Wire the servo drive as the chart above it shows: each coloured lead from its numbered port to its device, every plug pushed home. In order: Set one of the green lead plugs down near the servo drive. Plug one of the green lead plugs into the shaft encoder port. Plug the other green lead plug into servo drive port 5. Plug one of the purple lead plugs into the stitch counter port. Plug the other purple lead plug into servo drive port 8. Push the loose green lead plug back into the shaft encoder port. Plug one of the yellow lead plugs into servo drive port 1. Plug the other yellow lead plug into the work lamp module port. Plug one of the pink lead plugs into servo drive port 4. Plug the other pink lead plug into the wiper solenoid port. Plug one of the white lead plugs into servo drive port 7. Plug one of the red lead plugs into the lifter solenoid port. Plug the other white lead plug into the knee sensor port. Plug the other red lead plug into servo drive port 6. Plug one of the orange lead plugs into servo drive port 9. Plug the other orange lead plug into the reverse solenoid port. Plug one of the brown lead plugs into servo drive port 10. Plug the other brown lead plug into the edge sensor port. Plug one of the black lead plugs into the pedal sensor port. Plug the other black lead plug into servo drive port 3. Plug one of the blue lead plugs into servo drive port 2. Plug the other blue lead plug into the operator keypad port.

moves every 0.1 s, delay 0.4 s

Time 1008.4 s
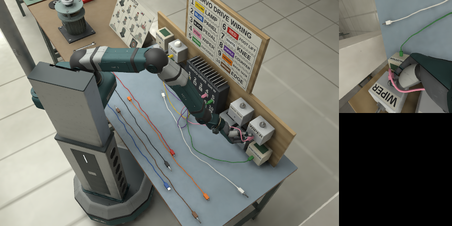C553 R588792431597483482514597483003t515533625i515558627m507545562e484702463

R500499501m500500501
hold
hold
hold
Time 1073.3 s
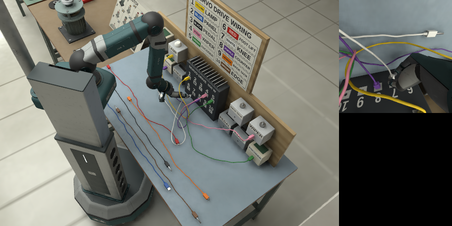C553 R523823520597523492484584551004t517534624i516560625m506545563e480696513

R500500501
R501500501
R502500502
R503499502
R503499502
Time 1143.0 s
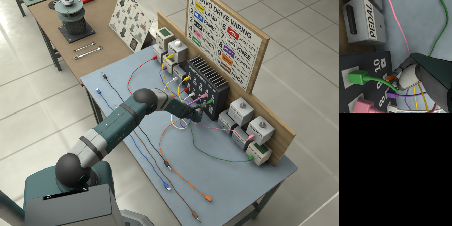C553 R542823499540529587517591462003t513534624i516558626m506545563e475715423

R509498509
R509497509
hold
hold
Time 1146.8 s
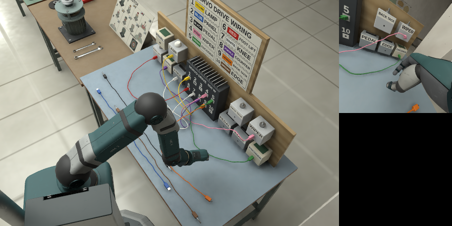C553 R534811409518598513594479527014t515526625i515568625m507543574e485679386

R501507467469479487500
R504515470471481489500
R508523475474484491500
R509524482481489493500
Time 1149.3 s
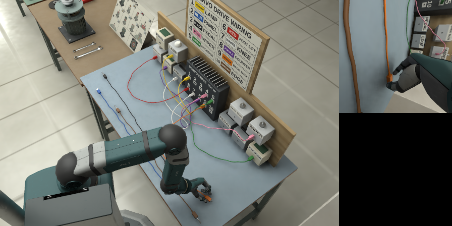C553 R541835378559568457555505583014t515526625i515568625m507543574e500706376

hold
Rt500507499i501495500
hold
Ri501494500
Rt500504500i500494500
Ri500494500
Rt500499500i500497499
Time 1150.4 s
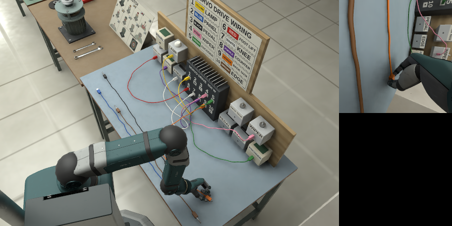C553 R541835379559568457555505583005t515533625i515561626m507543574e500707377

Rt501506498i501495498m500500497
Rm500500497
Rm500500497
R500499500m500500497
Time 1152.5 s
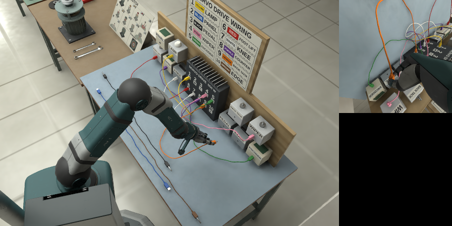C553 R548790432587547489475563574003t516534623i516560625m507545563e472670396

R517503518497496499500
R509502510499498500500
Rt501509498i502491497
Rt501505499i501495498
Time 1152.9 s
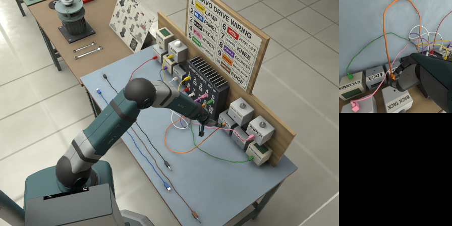C553 R561790450589545502461575553003t516534623i516559625m507545563e477680402

hold
hold
hold
hold
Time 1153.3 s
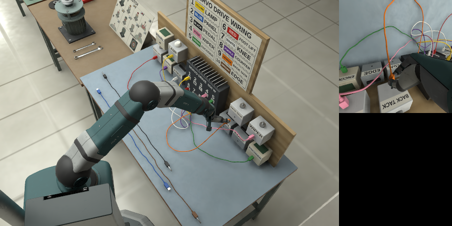C553 R565791454589545504460576551004t516534624i516560625m507545563e478682403

hold
R504499502499501502500
R507498504497501505500
R508499506497501505500
R508499506498501503500
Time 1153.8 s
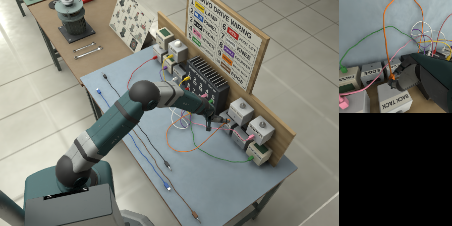C553 R564790454589545504460576551005t516533624i516560625m507545563e478682403

R508499505
R507500504
R506500504500500500500
R505499504
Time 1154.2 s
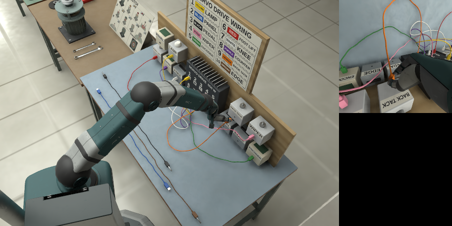C553 R568790456587550501456575549005t516533624i516560625m507545563e480686404

hold
Rt499508498i501493498
Rt499509498i501491498
Rt499511497i501490497
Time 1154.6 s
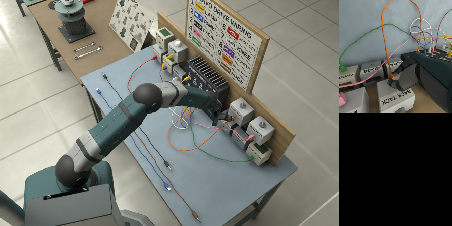C553 R570790457586550501455575549004t517533624i516560625m507545563e481688405

Rt500511496i502488496
Rt500513495i503486495
Ri503485495
hold
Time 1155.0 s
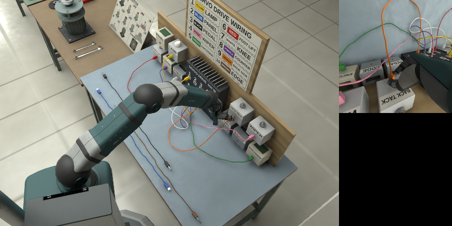C553 R570790458586551501455575549004t516534624i516560625m507545563e481688405

Rt500516495i502483494
Rt501524490i503475489
Rt502525489i504474488
hold
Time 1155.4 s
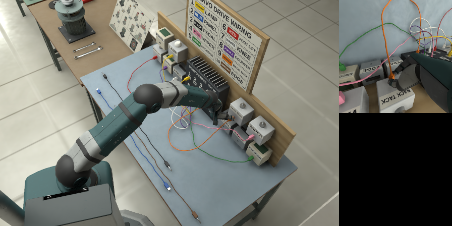C553 R570790458586550501455575549003t516534623i517560625m507545563e481688405

hold
R503500502
R505500504
R507500505
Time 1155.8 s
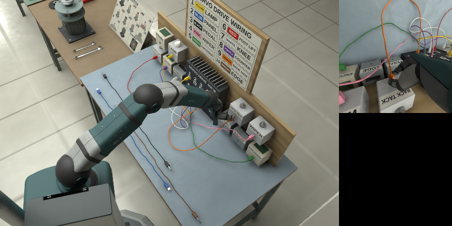C553 R570790458586550501455575549002t516535623i516559625m507545563e481688405

R508500505
R509499505
R510499506t499524490
R511500507
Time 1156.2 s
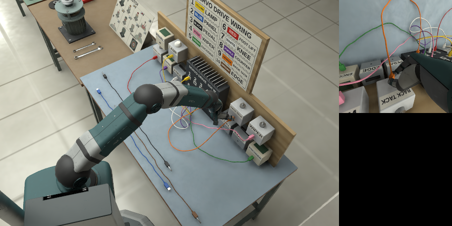C553 R571790458586551501455575548002t517535623i516560625m507545563e481689405

R511501506
hold
hold
hold
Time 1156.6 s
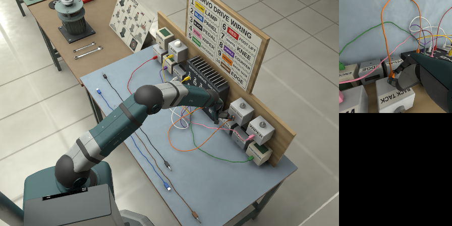C553 R572790459586551501455575548002t520536623i516560625m507545563e482691406

hold
R504500502t499512496i503486495
R499500499t500501500i500499500
R499501499t500498500i500502500
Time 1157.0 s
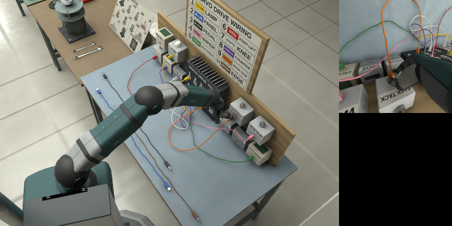C553 R572790459586551501455575548002t520536623i516560625m507545563e482691406

R498500499t500496500i499504500
R490496498t499495500i500505500m500500502
R481491497500499500500t497494501i500505500m500498506
R473487496500498500500t497495501i500503500m500499504
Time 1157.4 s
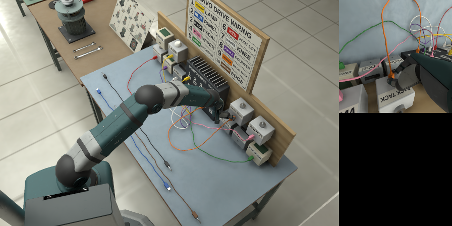C553 R572790459586550501456575549004t520534623i516562625m507545563e481690405

R468487495500497500500t497497501m499499506
R461487494500497500500t498499500m499500505
R454487493500497501500m500500505
R450488493501498501500t499500500m500500502
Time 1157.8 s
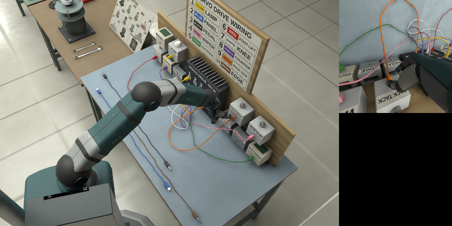C553 R565787458586550503455575548013t518528624i515567625m507544567e477683404

R447492496503500502500m500500502
R445500503509509505500
R445507511516518509500
R447512516520525513500m500500501
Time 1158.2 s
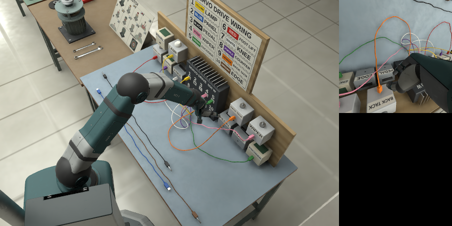C553 R543781455586551507452574547014t516527624i515568625m506544573e467669401

R449516519522528516500
R450517520524529517500
R451518520524528518500
R451517520524527520500
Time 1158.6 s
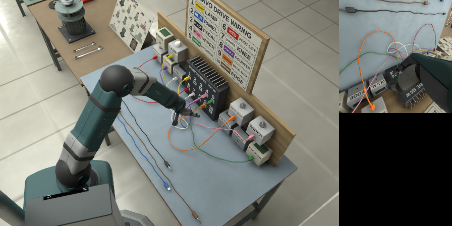C553 R522784458580560499459557571014t516527624i515568625m506543574e458663402

R452517519523527521500
R452518518523526523500
R453518517523525524500
R453518517523524525500
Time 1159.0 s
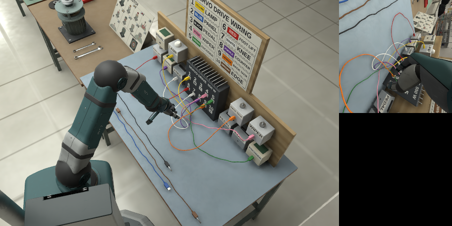C553 R498793467556583494490513599014t515527624i515568625m506543574e453664408

R453518516522523526500
R453518515522522528500
R454519515521521529500
R454520515521519530500
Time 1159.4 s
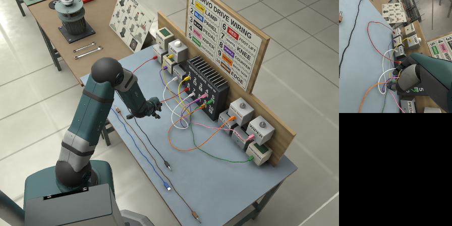C553 R478801474523597511528483595014t515527624i515568625m506543574e449669416

R454521515520518532500
R454521514519517533500
R455522515518515534500
R461528516515512531500
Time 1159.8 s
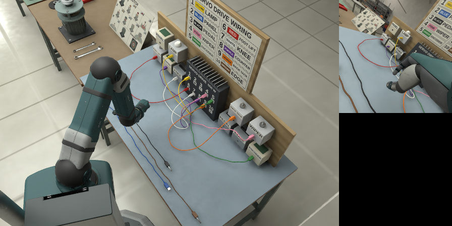C553 R457809481488591539563477574014t515527624i515568625m506543574e445679427

R470534516511509526500
R481530513507506518500
R490522509504503510500
R496512505502501504500
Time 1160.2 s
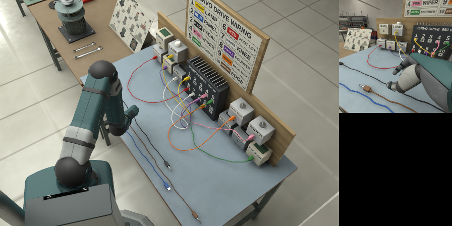C553 R440817488463570562582494556014t515527624i515568625m506543574e437697438

hold
R500500500
R500499499500500500500
hold
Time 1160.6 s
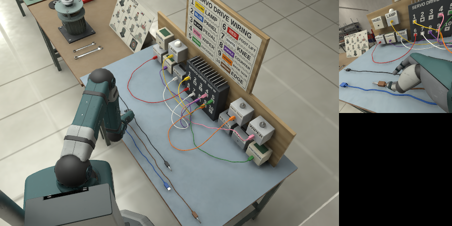C553 R434827493456557569586505551014t515527624i515568625m506543574e434710443

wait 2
R497502505
R494505511500499500500
R491508515500498500500
R490510515500497500500
R490511515
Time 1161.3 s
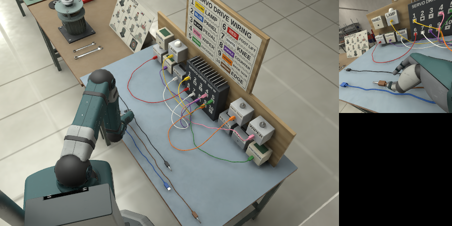C553 R434827493456557569586505551014t515527624i515568625m506543574e434710443

R492511514500498500500
R495511510
R497510505500499500500
R499507502
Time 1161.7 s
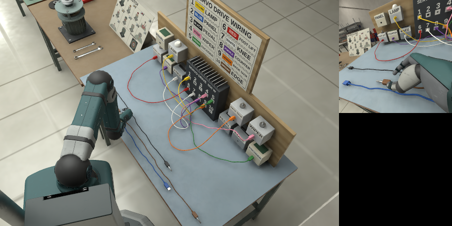C553 R430831500453557567584505554014t515527624i515568625m506543574e431714444

R500504500
hold
hold
R500501500t499505500i499495500
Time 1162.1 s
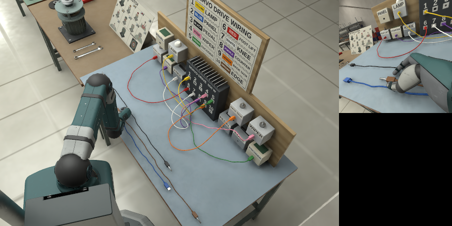C553 R428835503452557567583505556014t515527624i515568625m506543574e430719445

hold
Rt499505500i500495500
Rt500505500i501494500
Rt499505500i500494500
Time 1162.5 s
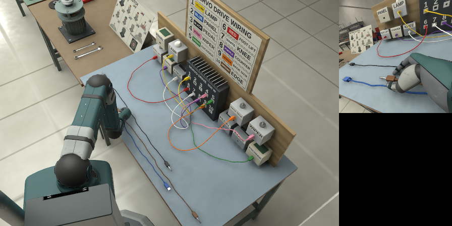C553 R428836503452557567583505556013t516527624i515567626m506543574e430719445

Rt499505500i500494500
Rt499504499i500496499
Rt500511497i502489497m500500498
Rt500518494i503483494m500500497
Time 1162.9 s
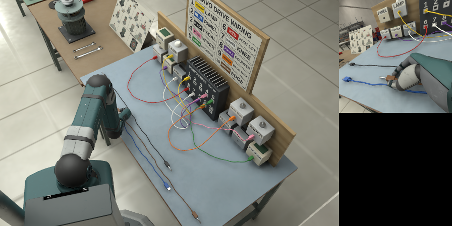C553 R428836503452557567583505556005t516532625i515561626m506543574e430719445

Rt500520493i503482493m500500497
Rm500500497
Rm500500497
Rt500519494m500500497
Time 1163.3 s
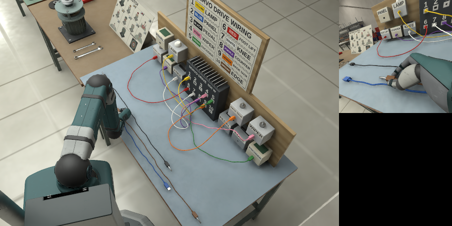C553 R428836503452557567583505556003t516533625i516558626m506543573e430719445

Rm500500497
hold
R501495500m500500497
R503485500
R507473499500502500500t501516495i503485495m500500497
R512465498499503501500t501511497i502489497m500500497
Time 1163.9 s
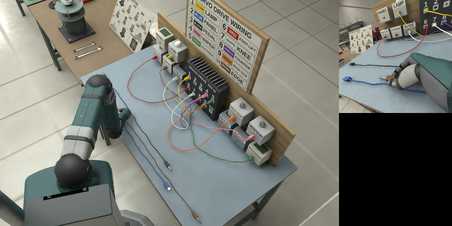C553 R428836503452557567583505556003t516533625i516558626m507544567e430719445

R523462498499507504500t500510497i501491497m500501498
R536460498498511507500
R546459497498514509500t501511497i502488496
R551459496498515510500i502489497
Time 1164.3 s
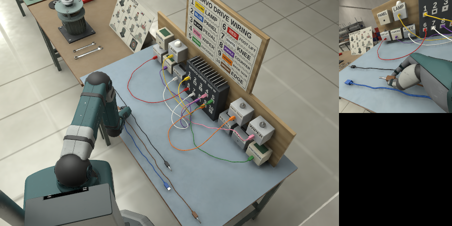C553 R430828502453557567584506554003t516533625i516559626m507544565e431708443

R553461493498517511500t501512497i502487496
R556464489498519512500t501513496i502486495
R557471483499520513500t501515495i503484494
R556478477501522515500t501517495i503483494
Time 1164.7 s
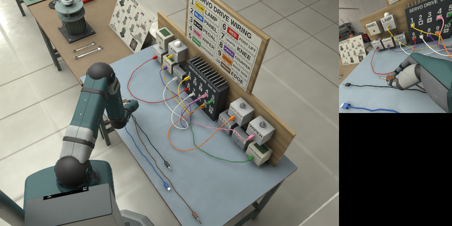C553 R449808501460553574591518536004t516533625i516559626m507545563e440690435

R555485472502524516500t501519494i503482493
R554492467503525516500
R554497464504526516500
R553499464505526517500t502518494
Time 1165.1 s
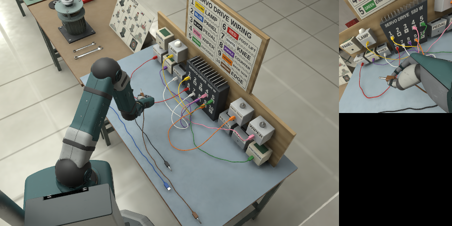C553 R473795495473547584592538508003t515533625i517559626m507545563e448677424

R551505467505526517500
R550513472505525516500
R546523480505523515500
R540531488505520514500
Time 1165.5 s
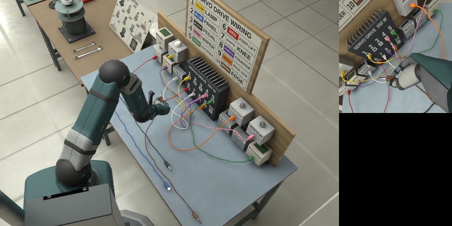C553 R493792483493539592580557482003t515534625i517559626m507545563e457673415

R536535495504518512500
R533537500504516511500
R530534504503513509500
R526528507502509507500
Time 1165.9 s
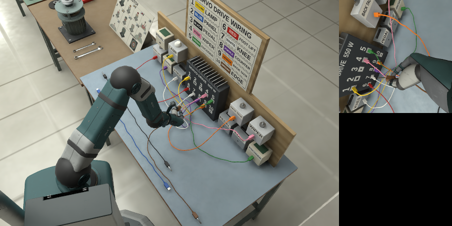C553 R514799473518533593554576463003t515534625i517559626m507545563e467680413

R523522510502506504500
R521519512501504502500
R520517513501503502500
R517514512501502501500
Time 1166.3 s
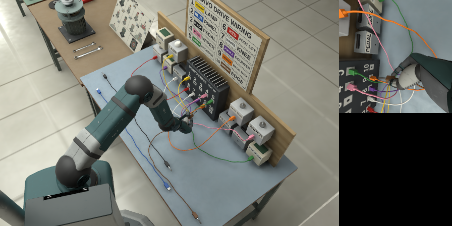C553 R529815475534531589532585458003t515534625i517559626m507545563e474694416

R511509508
R505503503
Rt503513496i501487496m500500499
Rt502509497i500491497
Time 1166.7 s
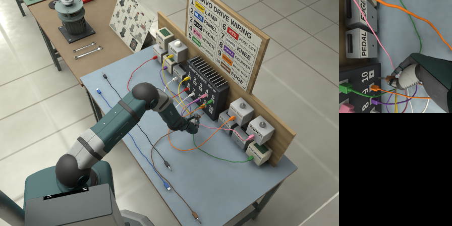C553 R537822480537531588527587458003t515534625i517559626m507545563e477704418

R500500500
Rm500500501
hold
hold
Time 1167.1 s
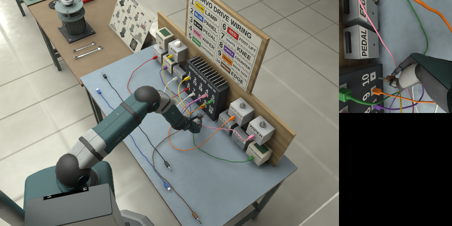C553 R539823481537531588527587458003t516534625i516559626m507545563e478706419

R503500503501501501500
R506500505501502502500
R508500506501502502500
R509499506
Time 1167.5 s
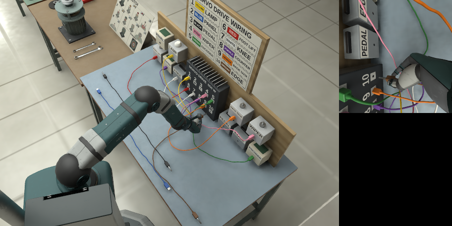C553 R539823481537530588527587458004t516533625i516559626m507545563e478706419

R508500505500501501500
R506500504
R505500504
R505500503
